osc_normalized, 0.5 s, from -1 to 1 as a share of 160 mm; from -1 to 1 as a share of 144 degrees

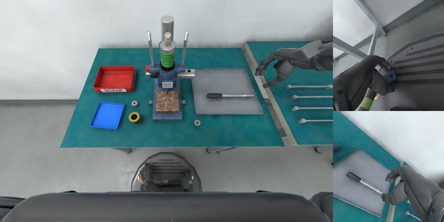R 441 -345 898, 0 0 -100, 100 1 0, 40, tips 15 19 125, 24 74 126, 6 75 125, -10 40 66, -21 39 60. L 124 118 268, 0 0 -100, -91 -41 0, 48, tips 14 -15 124, 24 -78 125, 6 -79 125, -10 -40 66, -21 -39 60. Base. Head 0 52. Camera 169 -2 1202, 43 0 -90, 0 -100 0

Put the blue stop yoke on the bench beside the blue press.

[0.000, 0.000, 0.000, 0.000, 0.000, 0.000, 0.16, 0.000, 0.000, 0.000, 0.000, 0.000, 0.000, 0.000, 0.000, 0.000, 0.000, 0.000, 0.000, 0.000, 0.000, 0.000, -0.006, 0.003, -0.003, 0.000, 0.000, 0.000, 0.21, 0.005, -0.040, 0.000, -0.002, 0.034, 0.000, 0.000, 0.032, 0.000, 0.000, 0.000, 0.000, 0.000, 0.000, 0.000, 0.000, 0.000, 0.000, 0.000, 0.000]
